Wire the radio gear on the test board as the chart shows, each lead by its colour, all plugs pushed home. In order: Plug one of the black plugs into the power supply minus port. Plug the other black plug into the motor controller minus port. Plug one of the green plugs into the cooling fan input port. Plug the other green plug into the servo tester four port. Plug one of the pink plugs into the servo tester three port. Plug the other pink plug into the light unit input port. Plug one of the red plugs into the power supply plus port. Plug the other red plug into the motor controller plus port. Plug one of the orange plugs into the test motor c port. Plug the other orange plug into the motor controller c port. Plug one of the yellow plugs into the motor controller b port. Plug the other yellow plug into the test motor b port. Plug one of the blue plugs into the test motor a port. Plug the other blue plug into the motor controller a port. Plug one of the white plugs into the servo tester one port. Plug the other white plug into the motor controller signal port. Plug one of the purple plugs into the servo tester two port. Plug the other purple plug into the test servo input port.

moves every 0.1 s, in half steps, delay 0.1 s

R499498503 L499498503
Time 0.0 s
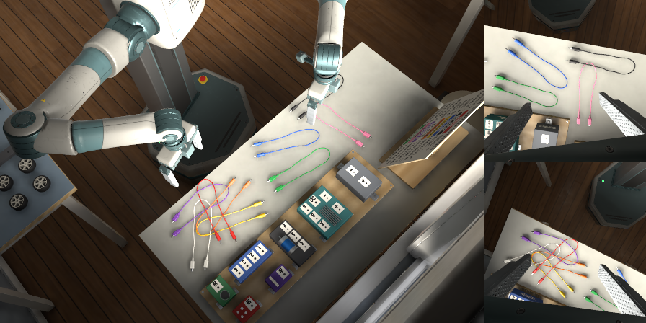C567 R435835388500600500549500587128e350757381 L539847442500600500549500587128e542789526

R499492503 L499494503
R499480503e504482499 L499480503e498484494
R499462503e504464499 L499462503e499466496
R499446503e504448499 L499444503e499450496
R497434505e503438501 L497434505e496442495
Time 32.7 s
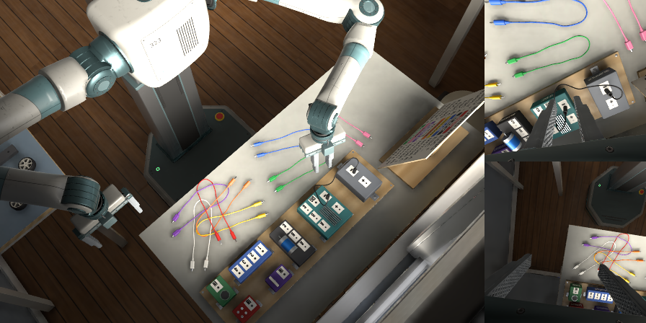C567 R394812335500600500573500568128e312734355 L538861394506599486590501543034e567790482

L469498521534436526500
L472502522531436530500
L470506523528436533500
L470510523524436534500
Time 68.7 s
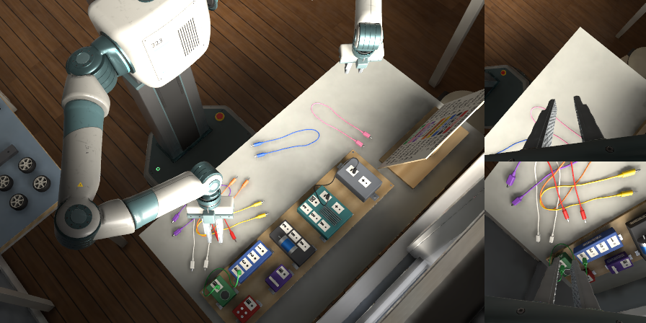C567 R452855337499594465600500497022e382761324 L569855478501597524600500496034e569776546

R383466560550502498500e337494523 L497520467523578492500
R407474548540500499500 L496520470521576489500
R432482536529500499500 L496520470521576487500
R461490522517500501500 L498522469520576483500
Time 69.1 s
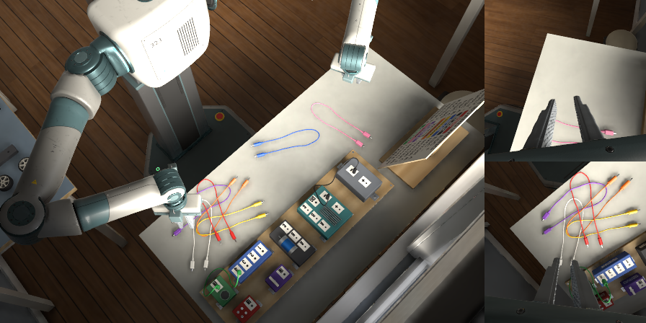C567 R432849346500600492600500496022e353759327 L569858473518592534588500452034e572779532

L500522468517576482500
L498522469514576480500
L498522469512576479500
R497498503 L496520470509578478500
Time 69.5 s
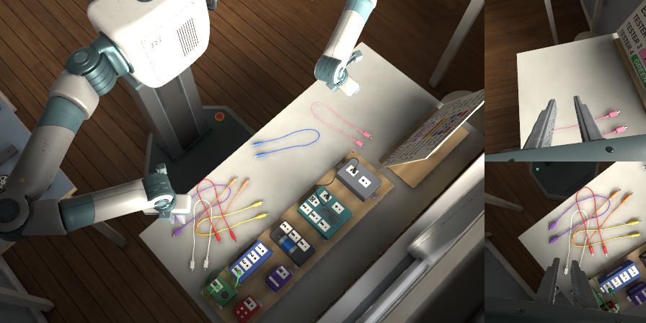C567 R427848349500600499600500496022e347760329 L569862467542586529558500418034e573782522

L495520468507578477500e499512484
L495520468505578477500
L495522468502576476500
L498524469500576475500
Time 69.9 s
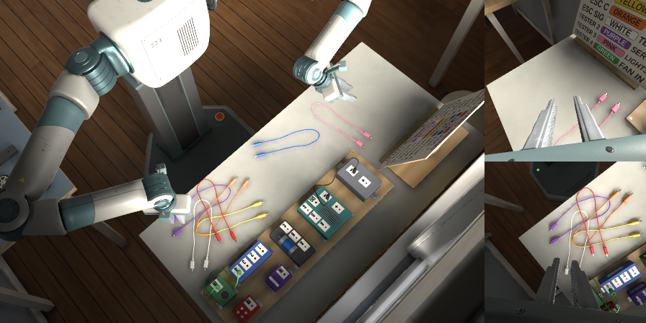C567 R427848349500600500600500496022e347760329 L569866461563577509515500401034e573784520

L500528468496576476500
L501534466494578477500e485526575
L502542463490576478500e479534600
L509554463489570479500e474540597
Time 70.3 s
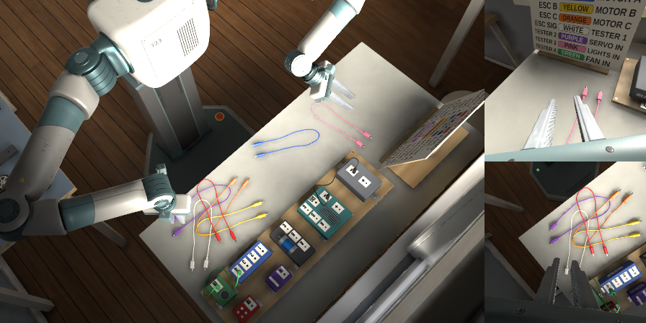C567 R427848349500600500600500496022e347760329 L569871455570568478470500404034e572787527

L513564464490562482500e473538583
L516564471492546488500e479532551
L514554480496528493500
L509534489
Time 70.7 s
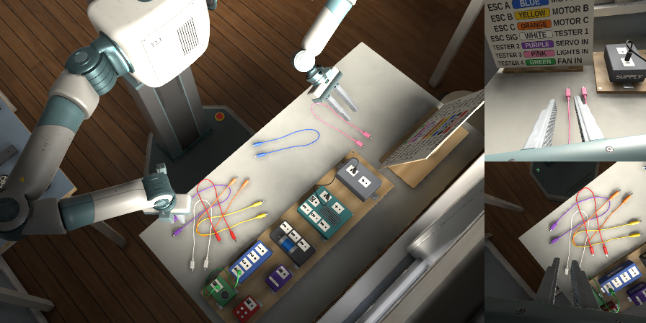C567 R427848349500600500600500496022e347760329 L571881449564559450438501421034e567794540

hold
R498498501
L501500502498500501500
hold
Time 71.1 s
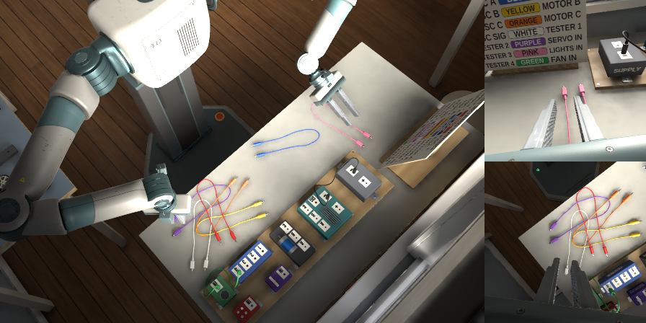C567 R427848349500600500600500496022e347760329 L572886447562557446434501425034e567796541

hold
hold
L498498501
hold
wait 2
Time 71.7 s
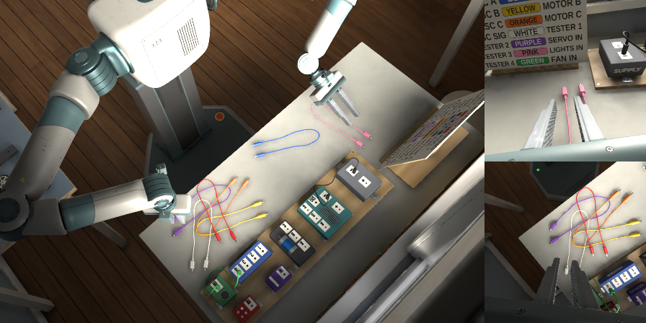C567 R427848349500600500600500496022e347760329 L572886447561557446434500425034e567796541

L511502490500500500492
L523508480
L538514468500498500500
L544520462
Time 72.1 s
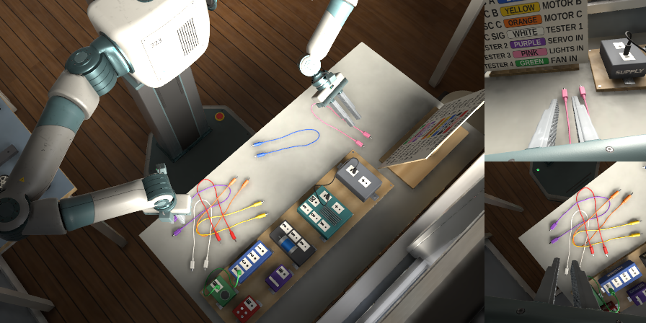C567 R427848349500600500600500496022e347760329 L574887445561557446434500425026e567796540

L545526464
L538530468
R499498503 L528528478
L516522486
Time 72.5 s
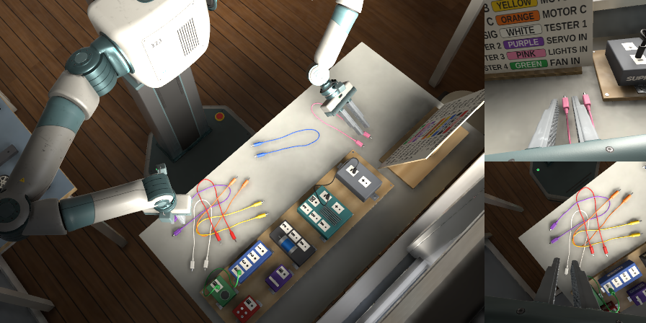C567 R427848349500600500600500496022e347760329 L582892439562557446434500424026e568798534

L506514494
hold
hold
hold
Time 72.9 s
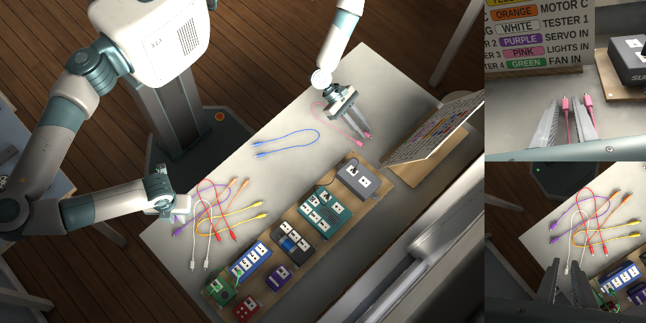C567 R427848349500600500600500496022e347760329 L583894438562557446434500424026e568800532

L500498500500498500474
hold
hold
L499498503
L499494503
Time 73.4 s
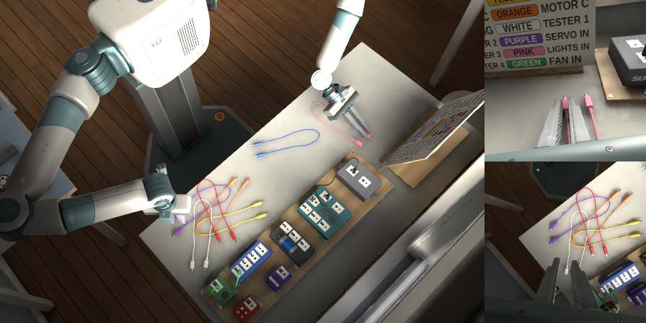C567 R427848349500600500600500496022e347760329 L583894437562557447435500424012e568800532

L499474503
L500446500503500501500e508464506
L501410496508494510500e515434506
L502380493517486520500e520408497
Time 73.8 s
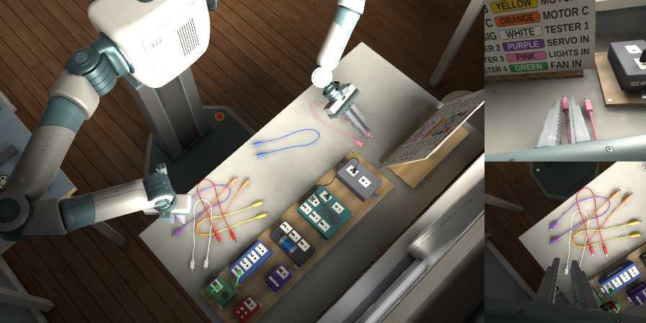C567 R427848349500600500600500496022e347760329 L584889438562558448435500424012e568797533

L502362487522480528500e522392490
L503356484526478533500e521384480
L504354480525478538500e516382467
L503352478526476540500
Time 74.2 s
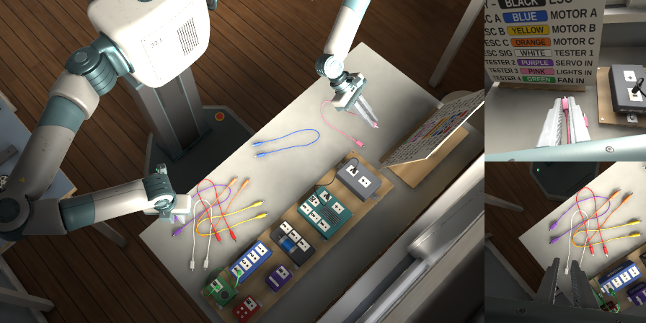C567 R427848349500600500600500496022e347760329 L585867435557573462444500417012e572781532

L504348475524476540500
L504346475523474543500
L502344476521474544500
L501342477519474544500
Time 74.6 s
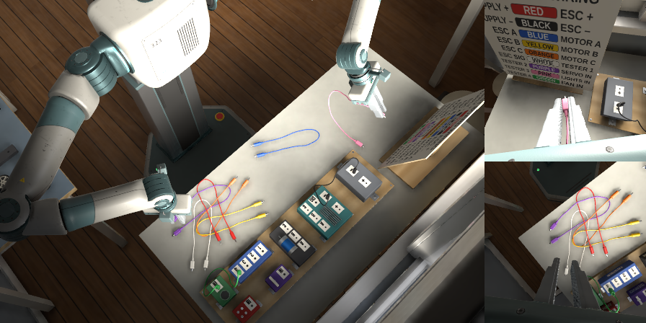C567 R427848349500600500600500496022e347760329 L586842431542589480457500410012e573762526

L497340480518476547500
L499340484516476547500e490422438
L499338490514474548500e487426441
L496338493511474545500e485432437
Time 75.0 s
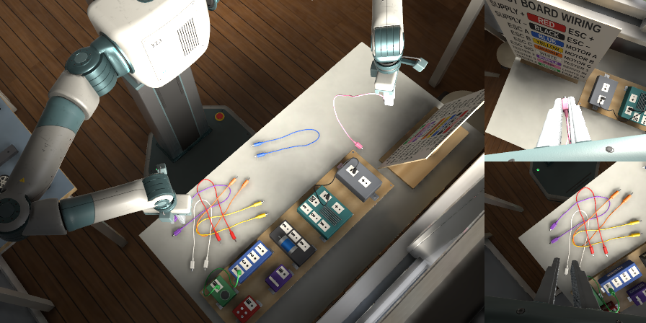C567 R427848349500600500600500496022e347760329 L587815428518598495471500404012e572748518

L474342492508478535500e482436447
L449346492505482521500e479434456
L431354489504484511500e475430464
L423360492502484506500
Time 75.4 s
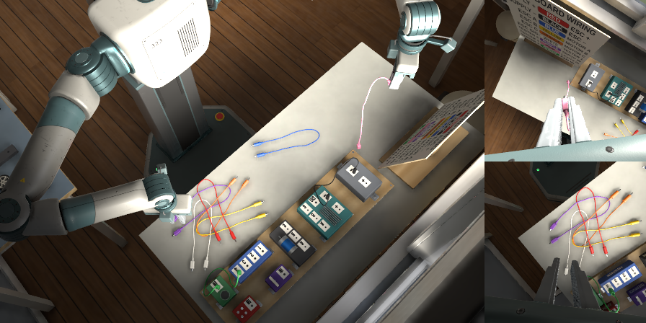C567 R427848349500600500600500496022e347760329 L582789426499600500483500401012e569737510

L423378490502484506500
L420396489500484506500
L402424485501482508500e478452472
L377448478501484508500e478456472
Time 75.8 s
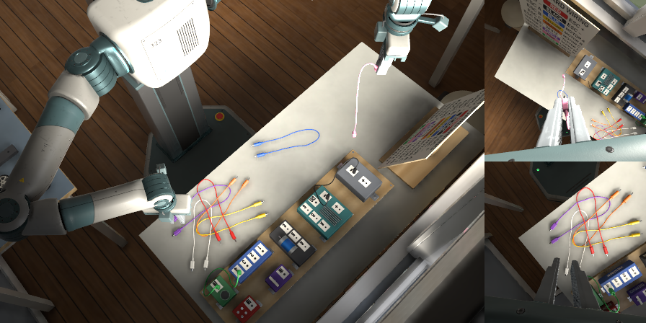C567 R427848349500600500600500496022e347760329 L569769424496600500493500400012e565726506

L358472474500484506500e479462469
L349486473500484506500e480468465
L347496473500484506500e478470461
L349500473501484508500e477470457
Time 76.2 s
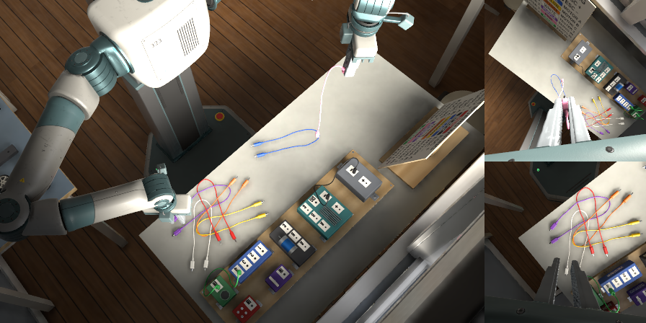C567 R427848349500600500600500496022e347760329 L546764419493600500503500400012e561718502

L370504478499484509500e481478462
L393512483499484509500e485486469
L411534488499484509500e494500477
L421560491498484507500e501510477
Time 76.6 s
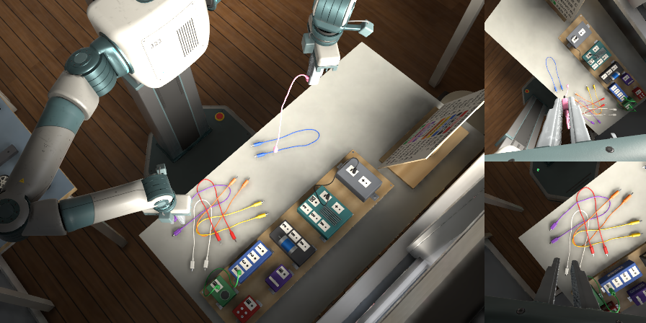C567 R427848349500600500600500496022e347760329 L524765415489599499512500401012e557714496

L423586492498484507500e508522474
L427604491497482509500e512530473
L442626486496478514500e524552477
L461642477494474521500e537576483
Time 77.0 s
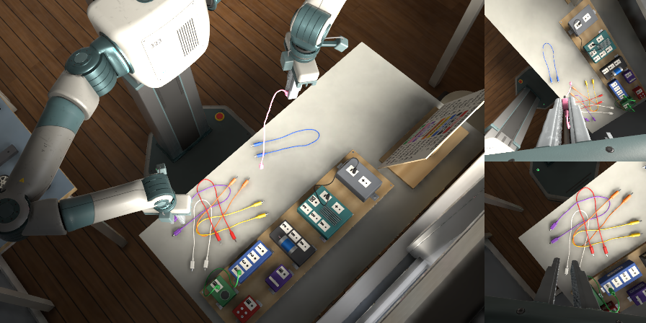C567 R427848349500600500600500496022e347760329 L511780413486599497522500403012e558716492

L471650463492472526500e539592478
L471648446490470527500e533594468
L463640428487472525500e524594452
L454632414487472523500e512590435
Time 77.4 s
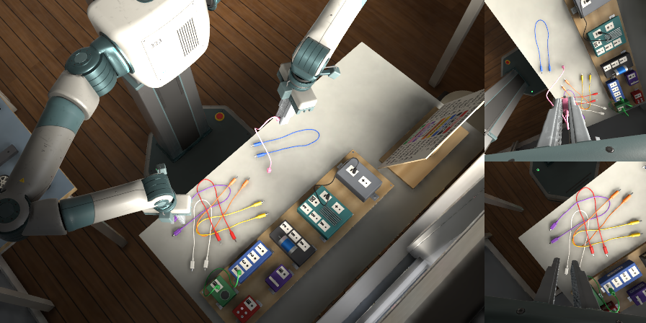C567 R427848349500600500600500496022e347760329 L506805405473596490538501408012e563728488

L448624402487474519500
L447616393487476517500
L445610388487478517500
L446606383486480515500e474584403
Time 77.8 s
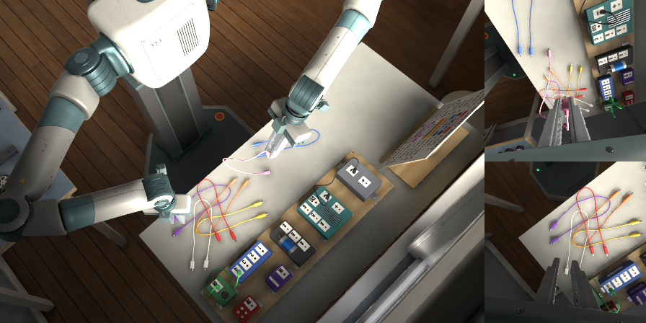C567 R427848349500600500600500496022e347760329 L497826388464591480551501414012e564743475

L445602379488480515500e464582400
L446600377487482513500e455582399
L448594372489484510500
L453590368490486508500
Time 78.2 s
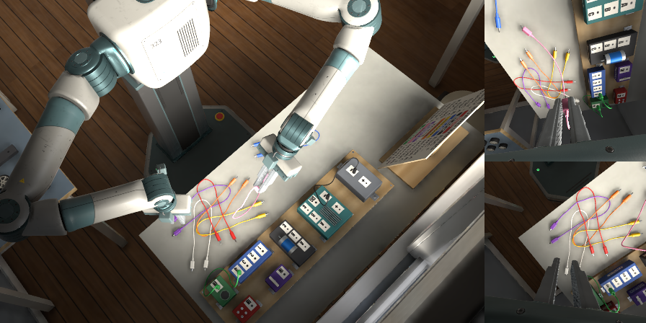C567 R427848349500600500600500496022e347760329 L487844368459586471560502420012e559756458

L461580359489486506500
L467572353491488505500e420596407
L477566350491490505500e407594405
L484568353492492503500
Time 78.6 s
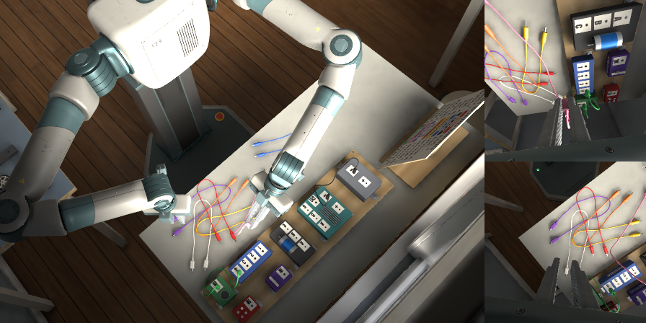C567 R427848349500600500600500496022e347760329 L480857344457583465565502424012e547772442

L490578377494494502500
L495590411
L499586448496496499500
L502570476
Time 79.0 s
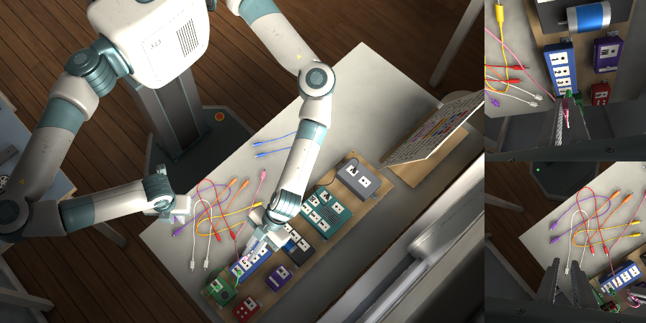C567 R427848349500600500600500496022e347760329 L478871323456582463567502426012e531789429

L504542492
hold
hold
hold
